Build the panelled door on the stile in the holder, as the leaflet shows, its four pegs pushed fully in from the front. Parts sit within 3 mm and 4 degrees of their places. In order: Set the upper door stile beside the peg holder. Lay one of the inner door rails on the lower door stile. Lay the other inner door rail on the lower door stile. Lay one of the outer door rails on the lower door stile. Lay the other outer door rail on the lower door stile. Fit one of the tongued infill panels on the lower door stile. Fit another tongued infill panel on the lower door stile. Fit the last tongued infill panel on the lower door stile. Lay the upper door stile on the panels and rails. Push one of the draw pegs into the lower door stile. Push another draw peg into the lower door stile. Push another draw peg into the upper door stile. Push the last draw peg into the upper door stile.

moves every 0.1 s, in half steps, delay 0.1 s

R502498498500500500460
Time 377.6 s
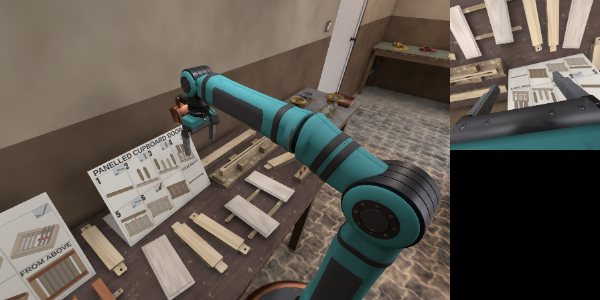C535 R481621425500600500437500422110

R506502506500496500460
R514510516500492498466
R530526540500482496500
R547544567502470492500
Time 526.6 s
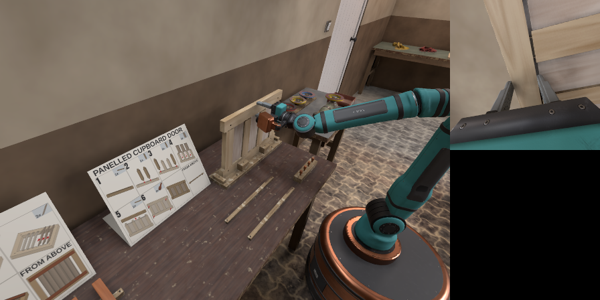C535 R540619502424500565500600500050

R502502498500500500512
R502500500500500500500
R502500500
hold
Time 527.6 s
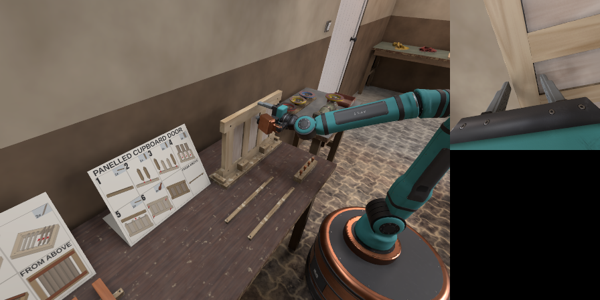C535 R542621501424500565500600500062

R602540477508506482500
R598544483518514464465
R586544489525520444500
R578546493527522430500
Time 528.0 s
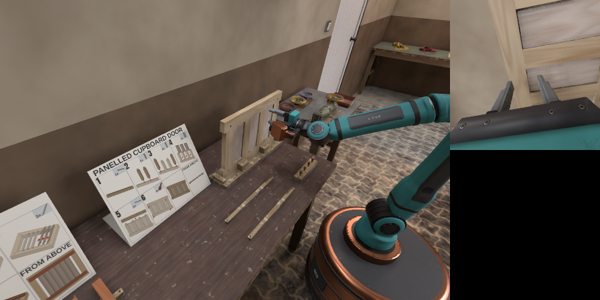C535 R556626497426503568509599505038

R578544495525518420500
R580548493521514414500
R586552493515506410500
R592558491509500408500
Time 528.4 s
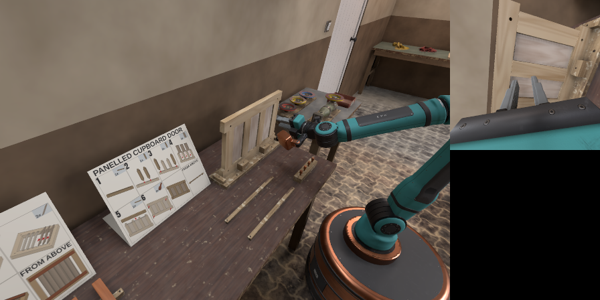C535 R568633497438520576548586516027

R598562489503494406500
R604566487499486406500
R604566485491478406500
R600566485485472410500
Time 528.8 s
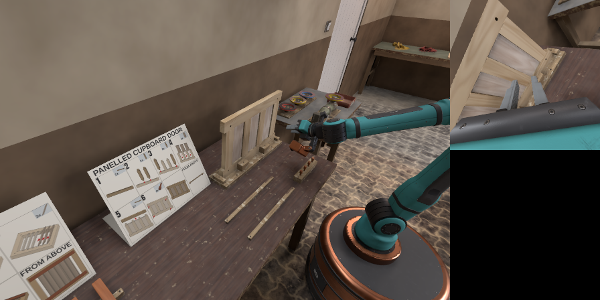C535 R582643495452545575582554520027

R594564485479464414500
R586560483475456422500
R578556483469450428500
R570550483465444438500
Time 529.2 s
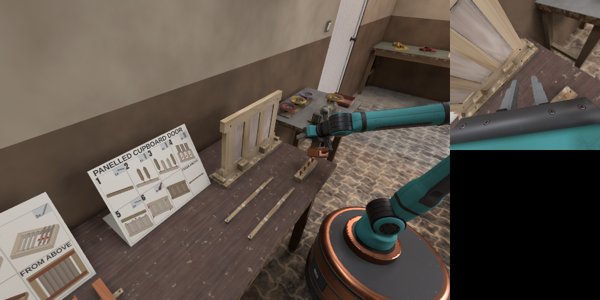C535 R598654493466573559592513536027

R572554485467448450500
R582564487474462468500
R588578491484478482500
R584586497
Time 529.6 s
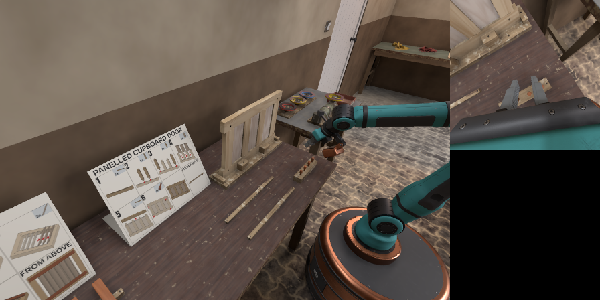C535 R607662491472587541584501555027

R566582501
R540568504
R518546504
R506526504
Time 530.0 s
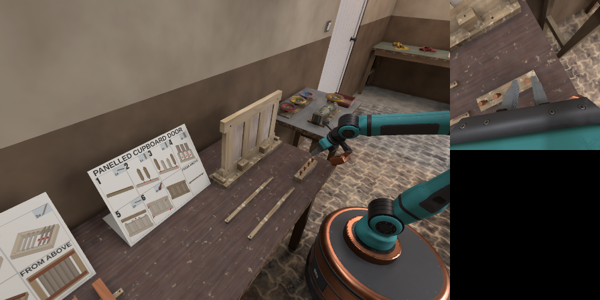C535 R617674491473588538582501557027

hold
hold
hold
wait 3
R500500498
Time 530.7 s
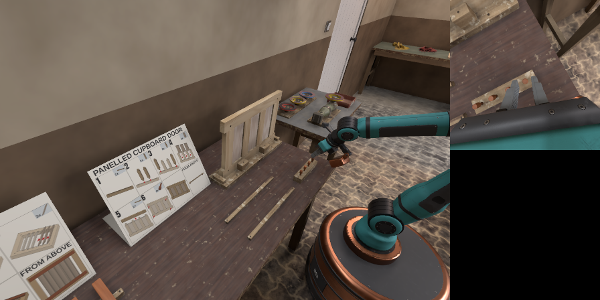C535 R617676492473588538582500557027

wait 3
R498512500
R494524504502500500500
R494532504
R494532506
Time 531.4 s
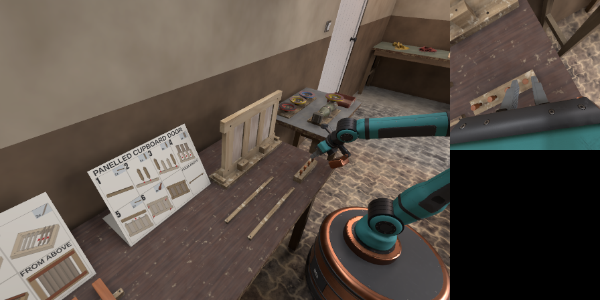C535 R617679492473588539582500557027

hold
R498512502
hold
hold
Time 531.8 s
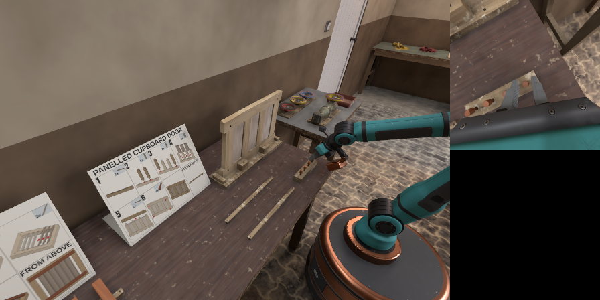C535 R616682493473588539582500557027

hold
R502498500500500500473
hold
R502500500
hold
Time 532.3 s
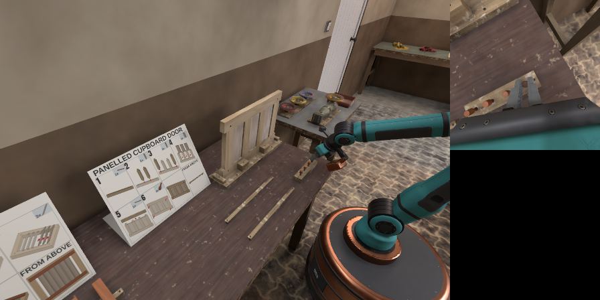C535 R616682493473588539582500557012

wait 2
R500486498
R500470500
R498448500
R498434502
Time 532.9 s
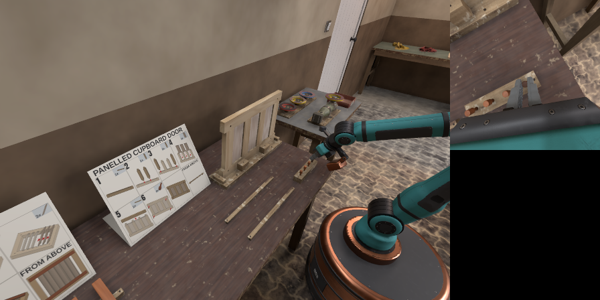C535 R616681493473588539582500557012

R490440510494508506500
R484454516484518512500
R480472518472534524500
R480484516460548534500
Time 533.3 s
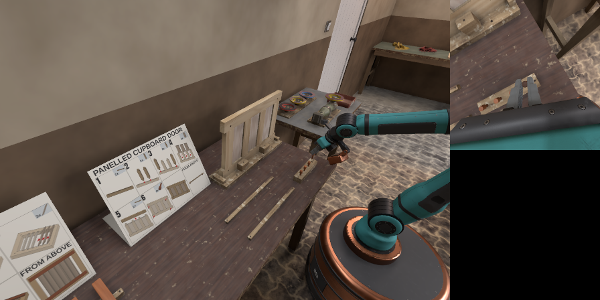C535 R615672494473589538584503554012

R480490512451560541500
R480492512447566545500
R478492514443570545500
R474492518443570547500
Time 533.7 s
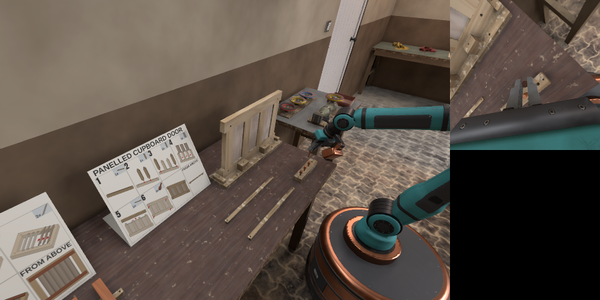C535 R612671496465590526592529526012

R472492522441572547500
R470494524441570547500
R470494524439570545500
R470494526437570545500
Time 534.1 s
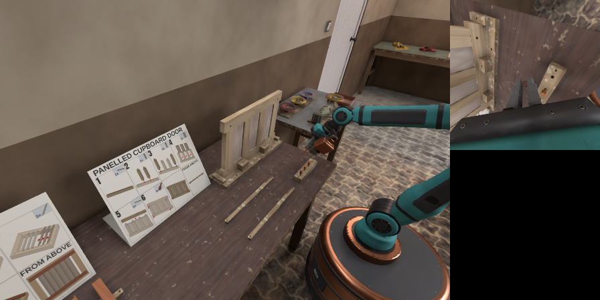C535 R607670499449585513581553474012

R470496528437568545500
R470498530435568545500
R470500530435568543500
R470502530433566543500
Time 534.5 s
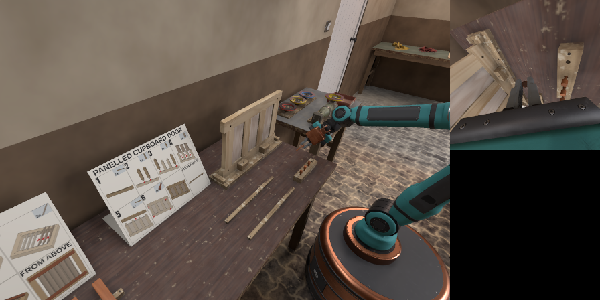C535 R603670503436576508555553436012

R472504530434566541500
R472506532432564541500
R472508532432564541500
R472510534430564541500
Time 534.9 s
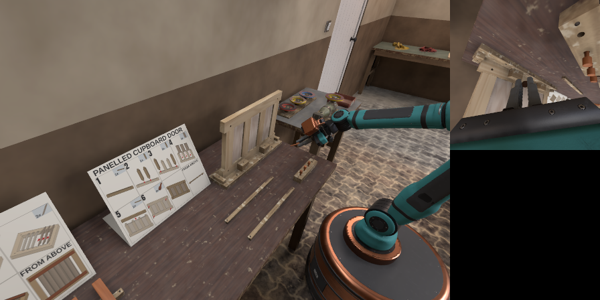C535 R598670507423564508517533407012

R472514534428562541500
R474516536428562539500
R474516534426560539500
R476516534426560539500
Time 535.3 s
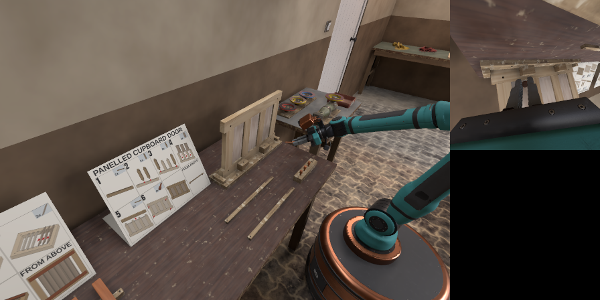C535 R593672513414550513482496402012

R480514530426558539500
R482514530428558539500
R482516530434552537500
R478518532442546533500
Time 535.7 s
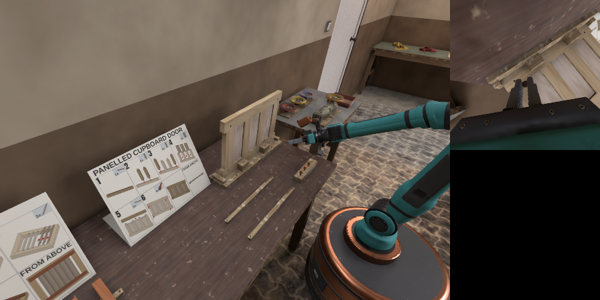C535 R590675518411539523459454421012

R463526542460530524500
R451532551
R449530551
R457522541
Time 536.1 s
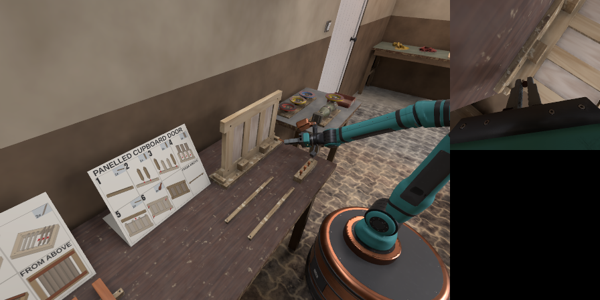C535 R584679525411533531454430445012

R474510524
hold
hold
hold
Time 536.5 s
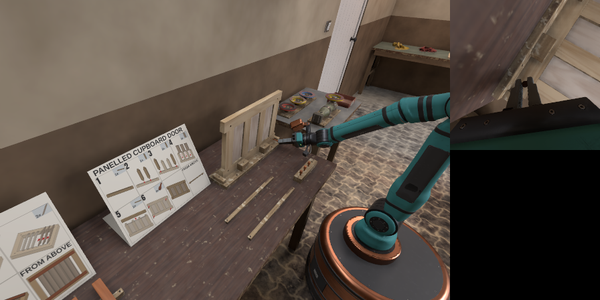C535 R580682529411533531455429446012

hold
hold
R498498502500502500500
R494498504
R490498506
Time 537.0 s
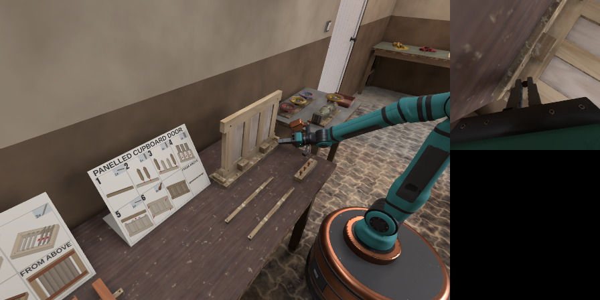C535 R579682529411533532454429446012

R488498508
R488498508
R488498510
R488498510
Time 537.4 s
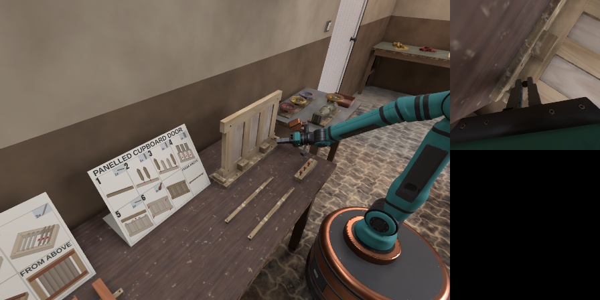C535 R577682530411533532454429446012

R490498510
R490498510
R490498510
R488496510
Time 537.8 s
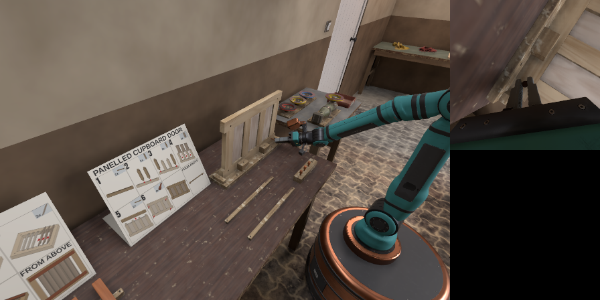C535 R575682532411533532454429446012

R488496510
R488496510
R488498510
R488498510
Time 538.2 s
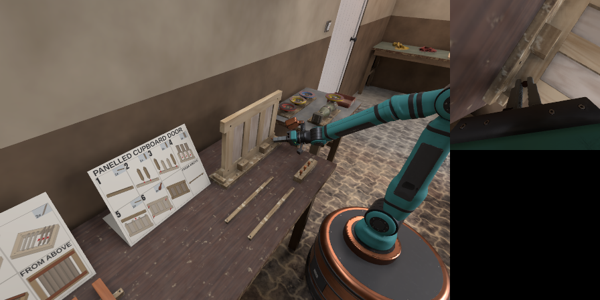C535 R573682534411533532454429446012

R488498508
R490498508
R490498508
R490496508
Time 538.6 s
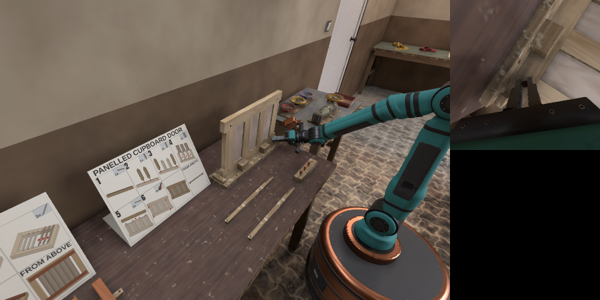C535 R571682535411533532454429446012

hold
R496496504500500500512
hold
hold
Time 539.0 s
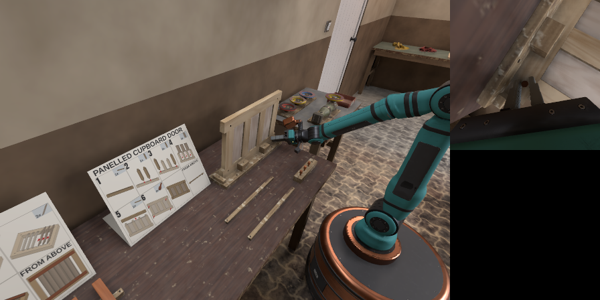C535 R571682536411534532454429446024

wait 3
R508498492
R522498480
R543492459
R561484439496500500500
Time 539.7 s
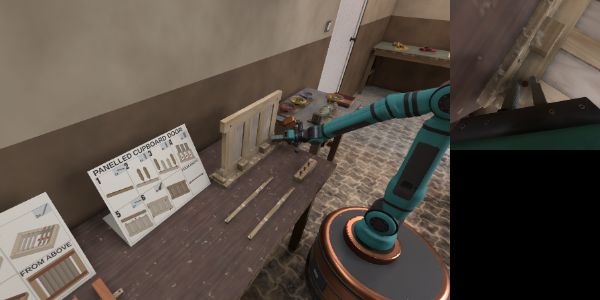C535 R571682535411533532454429446024

R565478429480500506500
R561476427460498510504
R551478433438496513500
R541480438422496511500
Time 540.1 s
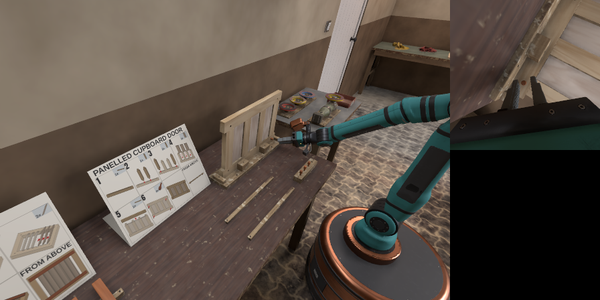C535 R580679526411534530456424452028

R539482440412496505500
R539482440408498497500
R543480439406500487500
R545478437406504479500
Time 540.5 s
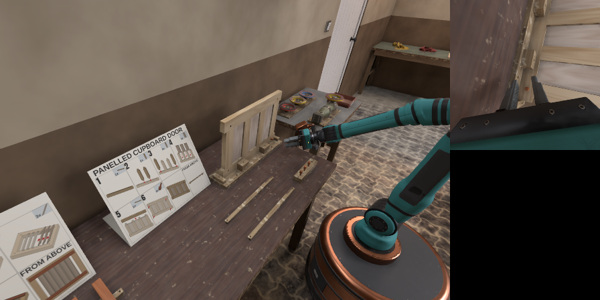C535 R586677517408538513460409486028

R549478435408506469500
R551480433412510461500
R551480435417514451500
R549484439423520443500
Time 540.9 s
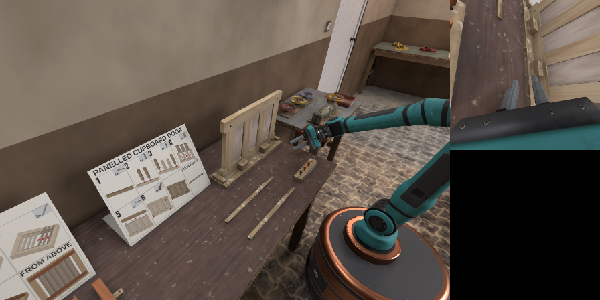C535 R593674507414550493450419530028

R545486447431526435500
R543490451439530429500
R541492458449534427500
R538494460457536425500
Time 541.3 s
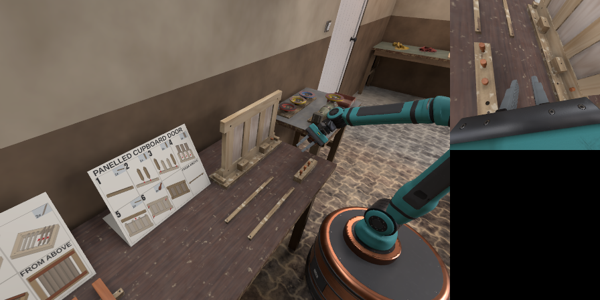C535 R600672499431569479436455562028

R541494458467534434500
R541496452477530442500
R541506442486520462500
R535518438492510478500
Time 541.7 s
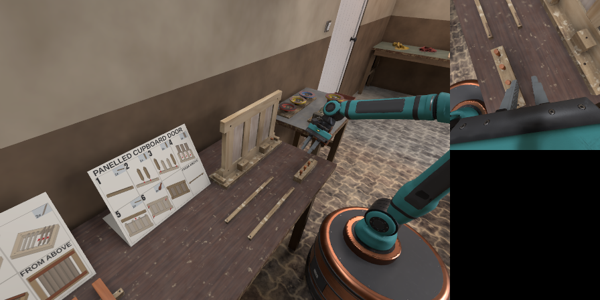C535 R607671492457586474441495581028

R523528448
R510530466
R504522482
hold
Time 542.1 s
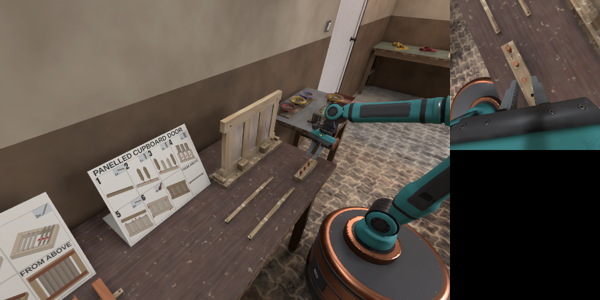C535 R610675484461588473443500582028

hold
hold
hold
R500498500
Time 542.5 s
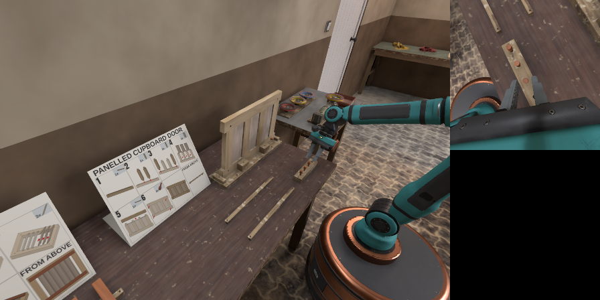C535 R610676484461588473443500582028

R500500500
R498510498
R494522496502500502500
R494530494
R494530494
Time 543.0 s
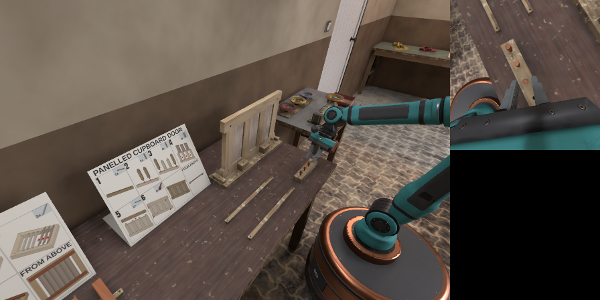C535 R609678484461588473443500582028

R496522496
hold
hold
hold
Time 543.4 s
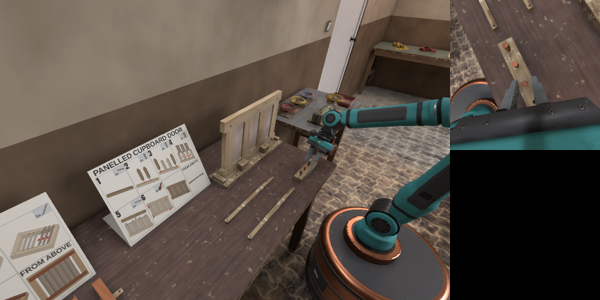C535 R608682483461588474443499582028

hold
R502498498500500500473
R502500498
hold
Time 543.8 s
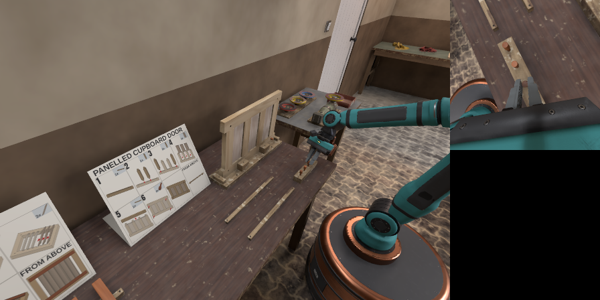C535 R609682483461588474443499582012

hold
hold
R500500500
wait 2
R500486500
R500470500
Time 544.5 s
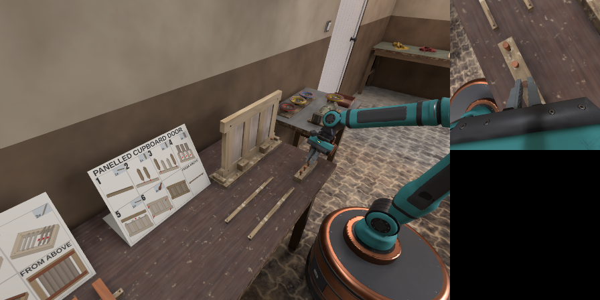C535 R609682483461588473443500582011

R500452500
R496440498
R476448488
R452462477506498502500
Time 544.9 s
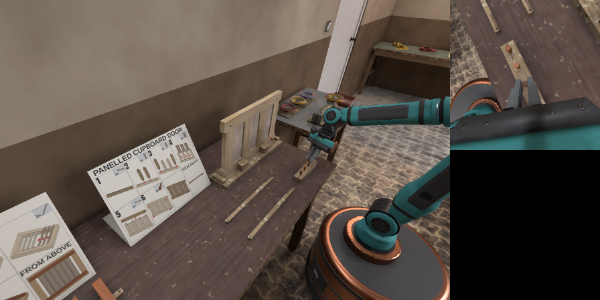C535 R608676483461588474443499582012

R430482469520488504500
R416494469540476508500
R406504467560464513500
R396508465574454517500
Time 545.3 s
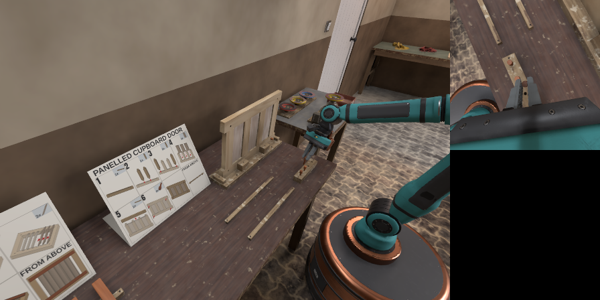C535 R600673480461590479439493579012

R384510461580450519500
R375510456582448521500
R369510452582448521500
R365510448580448521500
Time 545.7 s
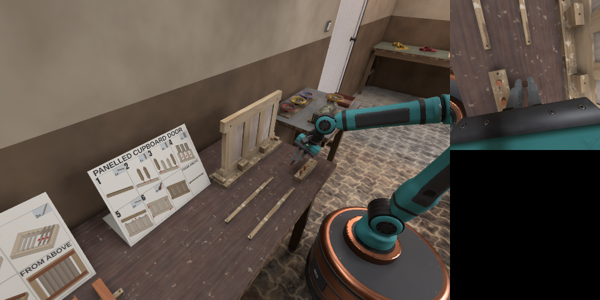C535 R584675475457590504425461554012

R371508448576452519500
R381506451570454519500
R393506455564458517500
R402504459560460515500
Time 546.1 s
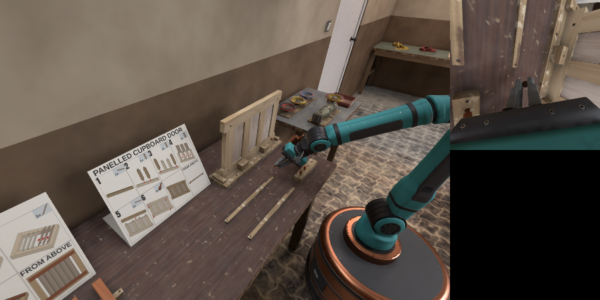C535 R564677468446580527420441514012

R412504463558462515500
R420502469556462515500
R426502471556462515500
R430500473558462515500
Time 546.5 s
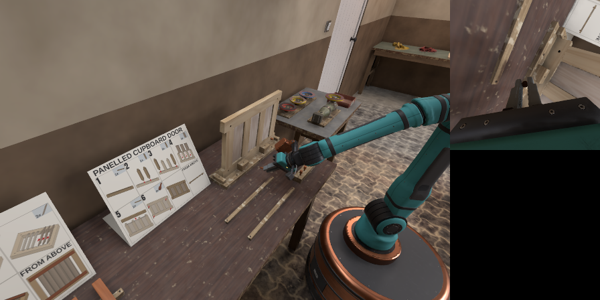C535 R550678463434565537425437479012

R430500475560462515500
R422502471554466513500
R406506467544470511500
R396510469532480508500
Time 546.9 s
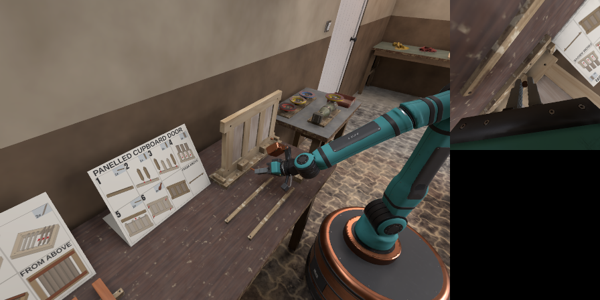C535 R538678459422547541438445444012

R392514477
R406514489508494504500
R432512501
R458506507
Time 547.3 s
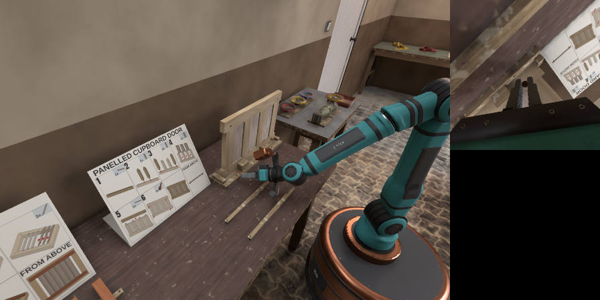C535 R522681455418541540443450435012

hold
R492498504
hold
hold
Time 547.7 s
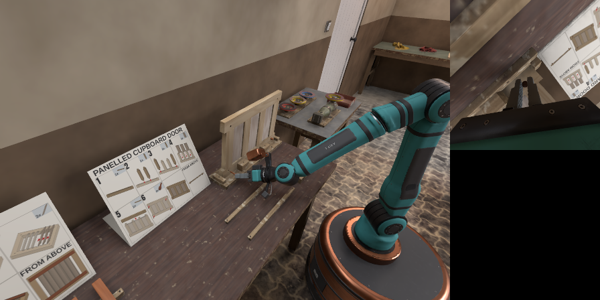C535 R518682456418541539444450434012

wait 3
R504496500
hold
hold
R502496502
R498498506500498500500
R496498508
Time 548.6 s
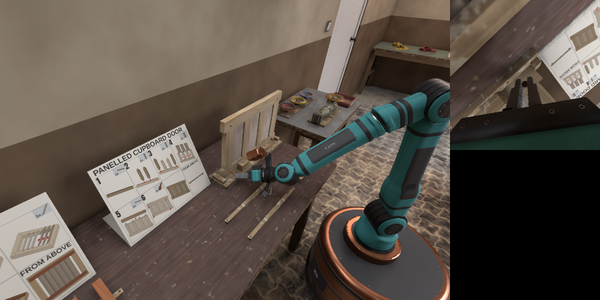C535 R518682456418541539444450434012

R492498510
R492496510
R490496512
R490496512
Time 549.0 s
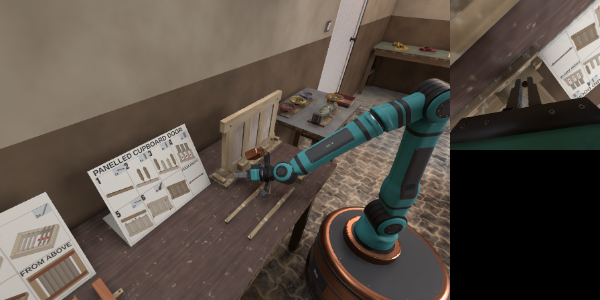C535 R516682458417541539444450434012

R490496512
R490496512
R490496510
R490496510
